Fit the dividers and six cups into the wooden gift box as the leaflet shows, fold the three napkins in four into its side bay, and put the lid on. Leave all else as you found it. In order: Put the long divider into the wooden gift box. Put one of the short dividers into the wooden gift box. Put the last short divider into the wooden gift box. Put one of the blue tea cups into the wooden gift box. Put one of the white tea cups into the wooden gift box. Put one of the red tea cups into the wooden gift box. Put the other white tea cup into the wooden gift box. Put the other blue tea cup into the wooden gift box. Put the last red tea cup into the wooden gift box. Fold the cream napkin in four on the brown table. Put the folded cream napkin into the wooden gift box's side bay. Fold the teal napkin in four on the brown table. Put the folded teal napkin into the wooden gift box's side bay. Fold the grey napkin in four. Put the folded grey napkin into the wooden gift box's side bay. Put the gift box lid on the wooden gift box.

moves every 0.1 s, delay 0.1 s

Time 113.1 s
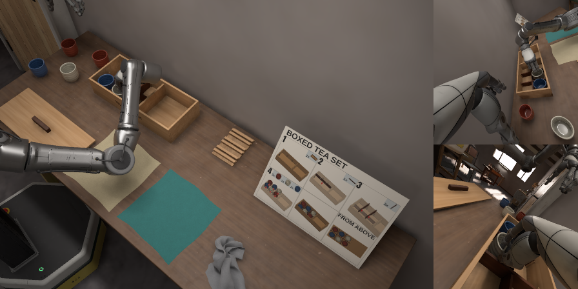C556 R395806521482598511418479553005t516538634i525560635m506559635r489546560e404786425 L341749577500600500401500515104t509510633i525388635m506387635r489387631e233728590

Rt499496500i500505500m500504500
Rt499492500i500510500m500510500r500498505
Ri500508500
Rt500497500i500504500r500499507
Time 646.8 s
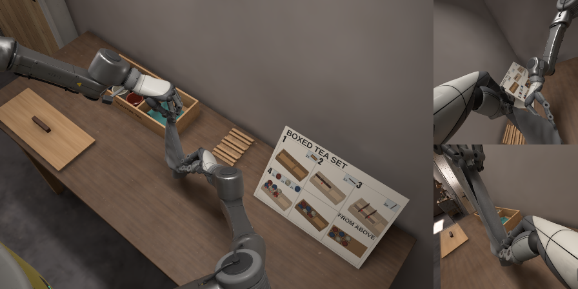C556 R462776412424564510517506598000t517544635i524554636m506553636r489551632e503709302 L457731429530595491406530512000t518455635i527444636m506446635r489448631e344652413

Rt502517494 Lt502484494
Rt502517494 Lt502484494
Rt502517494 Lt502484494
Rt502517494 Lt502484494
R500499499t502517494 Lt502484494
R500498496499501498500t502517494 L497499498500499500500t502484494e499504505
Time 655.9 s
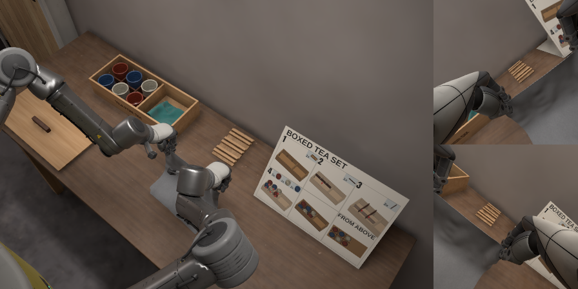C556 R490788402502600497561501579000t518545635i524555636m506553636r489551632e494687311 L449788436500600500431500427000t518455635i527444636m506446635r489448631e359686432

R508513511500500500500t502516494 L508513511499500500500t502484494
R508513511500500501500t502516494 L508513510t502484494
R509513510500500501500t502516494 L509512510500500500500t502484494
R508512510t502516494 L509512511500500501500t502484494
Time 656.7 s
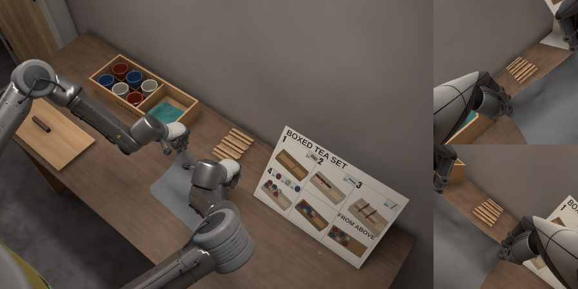C556 R498801411501600495561503579000t518545635i524555636m506553636r489551632e493698321 L457800446497600498431497428000t518455635i527444636m506446635r489448631e366699434

R506515507t502516494 L506516508500500500500t502484494
R505515505t502516494 L505515506t502484494
R505514505t502516494 L505514505t502484494
R504511504t502516494 L503511504t502484494
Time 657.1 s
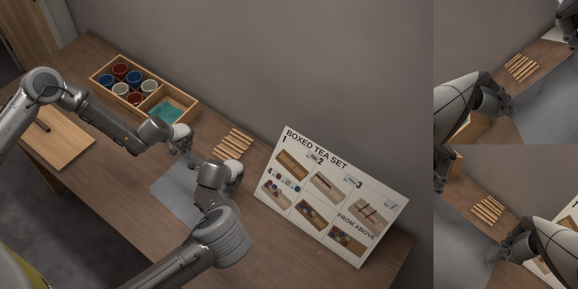C556 R501808415500600495561503579000t518545635i524555636m506553636r489551632e492704324 L460808450497600498431496428000t518455635i527444636m506446635r489448631e369706434

R502508503t502516494e500514504 L502507503t502484494
R500503501t502516494e501511502 L500503501t502484494
Rt502516494 Lt502484494
Rt502516494 L499499499t502484494
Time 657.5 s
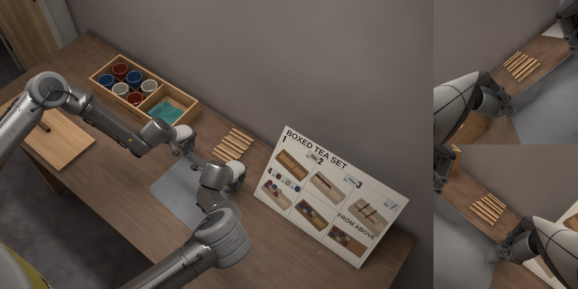C556 R502811416501600495561503579000t518545635i524555636m506553636r489551632e493708324 L461811451497600498431496428000t518455635i527444636m506446635r489448631e370708434

Rt502516494 Lt502484494
Rt502516494 Lt502484494
Rt502516494 Lt502484494
Rt502516494 Lt502484494
Rt502516494 Lt502484494
Rt502516494 Lt502484494
Rt502516494 Lt502484494
R499499498t502516494 L499499498t502484494
R497500496t502516494 L497499496501500499500t502484494
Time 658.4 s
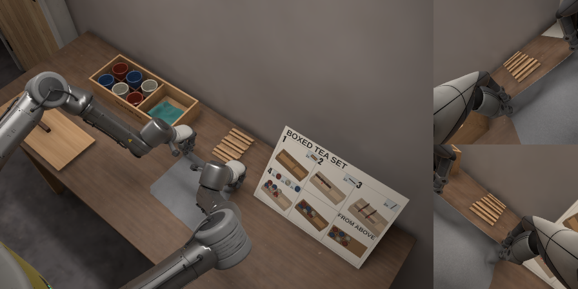C556 R502811416501600496561503579000t518545635i524555636m506553636r489551632e493708324 L461811451498600498431497428000t518455635i527444636m506446635r489448631e370708434

R494500494501500499500t502516494 L494500494501500498500t502484494
R491500491502500498500t502516494 L491501491502500498500t502484494
R489501488503500498500t502516494 L488502488503500498500t502484494
R488502485503500498500t502516494 L487502486503500497500t502484494
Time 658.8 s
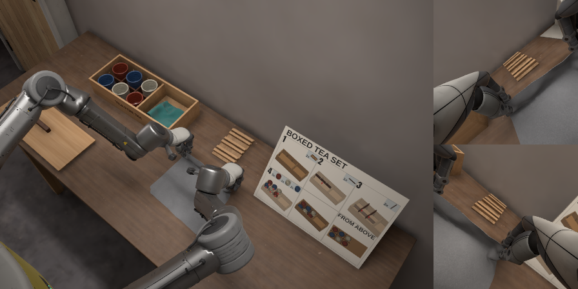C556 R498811413503600498561499579000t518545635i524555636m506553636r489551632e495709321 L458811447500600501431501428000t518455635i527444636m506446635r489448631e366710436

R487502485504500498500t502516494 L487502485503500497500t502484494e490505505
R487502486504500498500t502516494 L486501486502500497500t502484494e492505504
R486502486503500498500t502516494 L487501485502500497500t502484494e492506504
R487501485503500498500t502516494 L487501486503500498500t502484494
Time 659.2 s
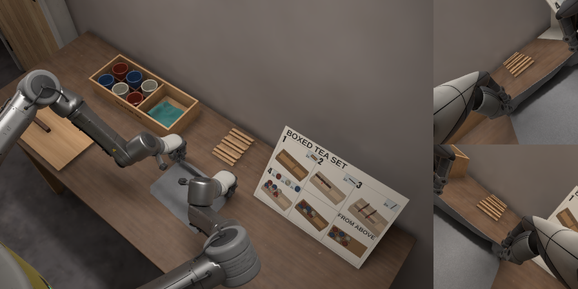C556 R493812407507600504561493579000t518545635i524555636m506553636r489551632e498712315 L453812441505600505431507428000t518455635i527444636m506446635r489448631e361712438

R487501485503500498500t502516494 L486501486503500498500t502484494
R487501485502500498500t502516494e503504495 L486501485502500498500t502484494
R487500486502500498500t502516494e501503498 L486501485502500498500t502484494
R486500486503499498500t502516494e502505496 L487500486502500498500t502484494
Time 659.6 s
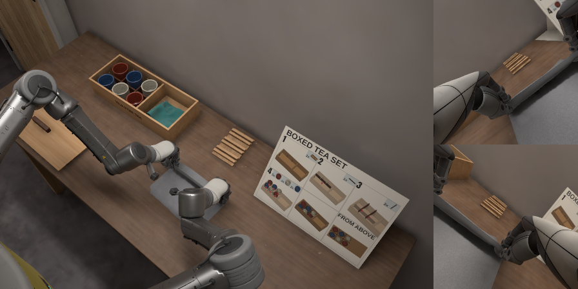C556 R488812401510599508560487579000t518545635i524555636m506552636r489551632e500714312 L447812436509599510432513428000t518455635i527444636m506446635r489448631e357714440

R486501485503499498500t502516494 L487500486502500498500t502484494
R487500485502500498500t502516494 L487500486502500498500t502484494
R488500486502500498500t502516494 L487501486502500498500t502484494e496506502
R488500487502500498500t502516494 L488500487502500498500t502484494e498504501
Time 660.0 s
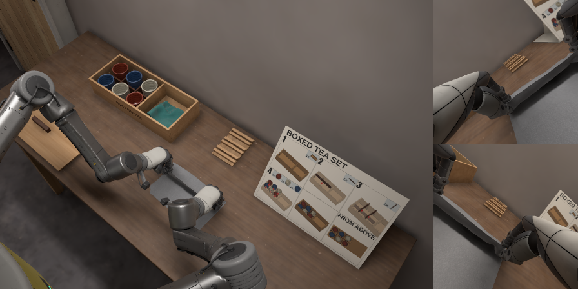C556 R482813395514598513559482578000t517545635i524555636m506552636r489551632e502716309 L441813429512598513432518429000t518455635i527444636m506446635r489448631e355716441

R489500488502500498500t502516494 L489500488502500498500t502484494e498505501
R491500491502500499500t502516494 L491500491502500499500t502484494e500505500
R494500494t502516494 L494500494501500499500t502484494e500504500
R497500497t502516494 L497500496t502484494
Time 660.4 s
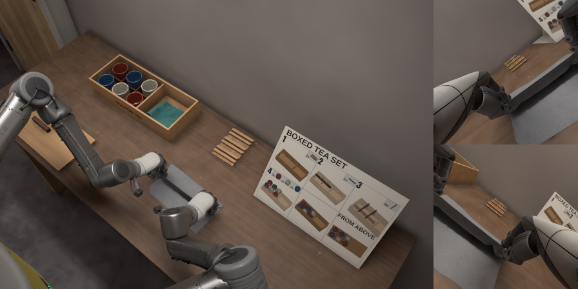C556 R479813392515598515559479578000t517545635i524555636m506552636r489551632e502718308 L438813426514598515433521429000t518455635i527444636m506446635r489448631e354718441

Rt502516494 Lt502484494
Rt502516494 Lt502484494
Rt502516494 Lt502484494
Rt502516494 Lt502484494
Rt502516494 Lt502484494
Rt502516494 Lt502484494
Rt502516494 Lt502484494
Rt502516494 Lt502484494
R499499499t502516494 Lt502484494
R498500497501500499500t502516494 L498500498501500500500t502484494
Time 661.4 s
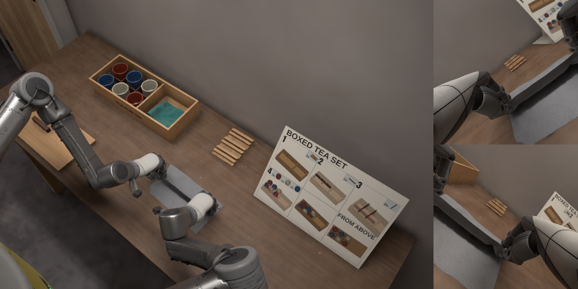C556 R479813391515598515559479578000t517545635i524555636m506552636r489551632e502718307 L438813426515598515433521429000t518455635i527444636m506446635r489448631e354718441

R496501495t502516494 L496502496t502484494
R494503493501500499500t502516494 L495503494501500499500t502484494
R492504492502500499500t502516494 L494504492502500498500t502484494
R491505491502500498500t502516494 L492505491502500498500t502484494
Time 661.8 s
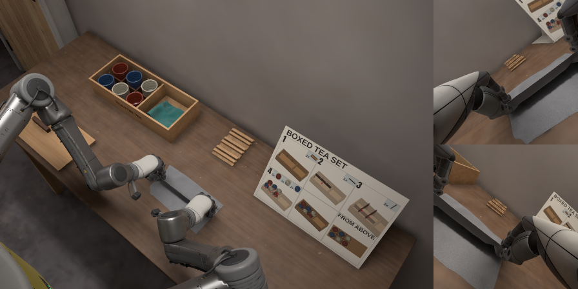C556 R477814389516597517559477578000t517545635i524555636m506552636r489551632e503721307 L436814424516597517433523430000t518455635i527444636m506446635r489448631e354720442

R491506490502500498500t502516494 L491506491502500498500t502484494
R490506489502500498500t502516494e499510501 L492506491502500498500t502484494e503509500
R491505489503500498500t502516494e499510502 L492505491502500498500t502484494
R492505490503500498500t502516494 L492504491502500498500t502484494
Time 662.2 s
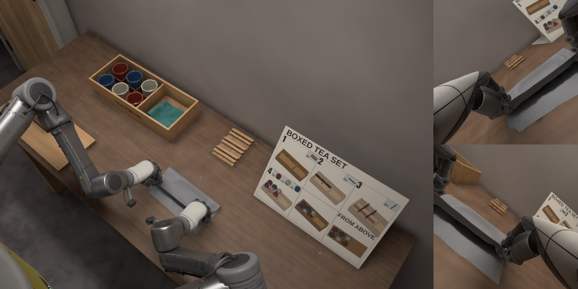C556 R473817385519596519558473577000t517544635i524555636m506552636r489551632e503725307 L434817421518596520434527430000t518455635i527444636m506446635r489448631e354724442

R492504492502500498500t502516494 L493504492502500498500t502484494
R494503493t502516494 L495504493502500498500t502484494
R496502495501500499500t502516494m500495497 L496503495t502484494i496512496m500503499
R497500497t501510496i499495498m501499498r500503500 L497500498t501490496i497507497m501500499r500497500
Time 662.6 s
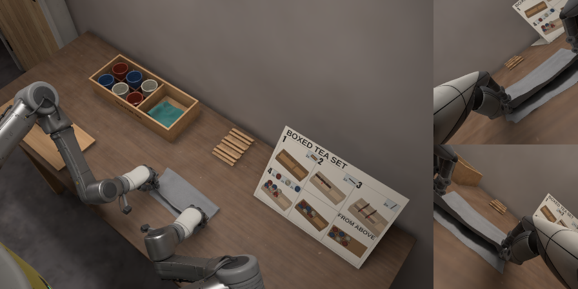C556 R471818382521595522557470576000t517544635i524555636m506552636r489551632e503729306 L431819418521595522434531431000t518455635i527444636m506446635r489448631e354728441

Rt500505498i500498499m501501499r500504500 Lt500496498i498503498m501499500r500496500
R499498499t499497500i500504500m500507500r500508500 L499498499t500503499i499494500m500494500r500492500
Rt500499500i500501500m500504500r500504500 L499498499t500501500i498500499m500497501r500497500
R499498499t499495500i500504499m500506500r500505500 L499497499t499504500i498498499m500494501r500495500
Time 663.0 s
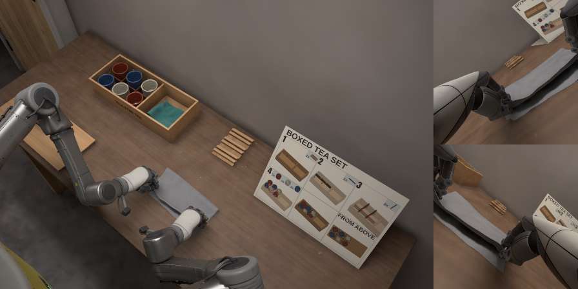C556 R470818382522595522557469576000t517544634i525558636m506557635r489557631e503729306 L431818417521595522434531431000t517456634i526441636m506443635r489442631e354728441

R499498499t500498500i500502500m500502500r500502500 Lm500497500
R499498499t499495500i500505500m500504500r500505500 L499498499t499506500i500495500m500495500r500494500
R499498499t500498500i500502500m500502500r500502500 L499498499t500502500i501498500m500499500r500498500
R499497499t499496500i500504500m500505500r500505500 L499498499t499504500i501496500m500496500r500496500
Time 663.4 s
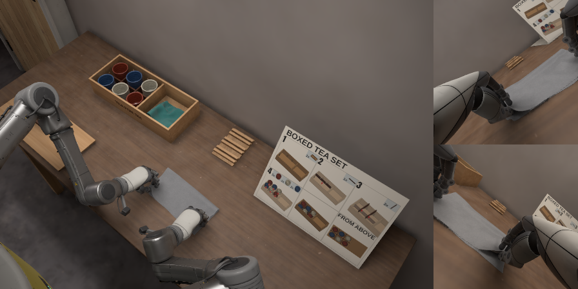C556 R470818382522595522557469576006t517539634i525561636m506561635r489562631e503729306 L431818417521595522434531431007t517461634i524438635m506438635r489438631e353728442

Rt500499500i500501500m500501500r500501500 L499498499t500502500i500498500m500498500r500498500
R499498499t499496500i500504500m500504500r500504500 L499498498t499505500i500495500m500495500r500495500
R499498498t499494500i500507500m500506500r500506500 L498498498t499507500i500493500m500493500r500493500
Rt498491500i500510500m500510500r500510500 L498498499t499509500i500490500m500490500r500490500
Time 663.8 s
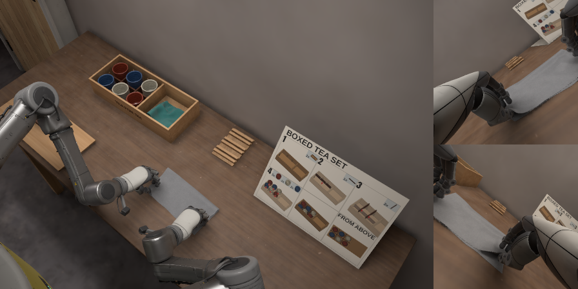C556 R470817381522595522557469576013t516536634i525565635m507565635r489566631e503729306 L430817417521595522434531431015t516465634i525434635m506434635r489433631e353728442

R498498498t500499500i500501500m500501500r500501500 L498498499501500500500t500501500i500499500m500499500r500499500
R496497496t500499500i500501500m500501500r500501500 L497497496t500501500i500499500m500499500r500499500
R494495494t500497500i500503500m500502500r500502500e500497501 L495496493t500503500i500497500m500497500r500497500
R493494492t499492500i500508500m500508500r500508500e500497500 L493494491t499508499i500492500m500492500r500492500e502497500
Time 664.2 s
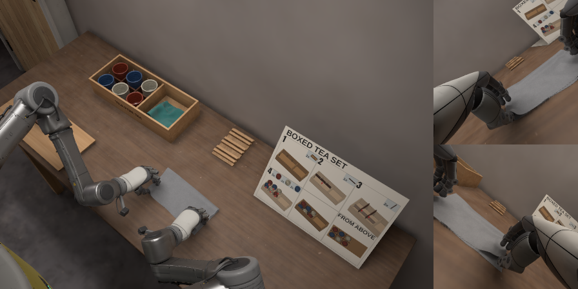C556 R469816380521595522557469576022t515532634i525570635m507570635r489570631e503728306 L429816416521595523434531431024t515470634i525429635m506429635r489428631e353728442

R492493491t499491500i500509500m500509500r500509500e501496499 L492493491t499508499i500492500m500492500r500492500
R493492492 L493491492t499505500
R495490494500500500500 L495489494m500498500r500498500
R497488496 L497488496
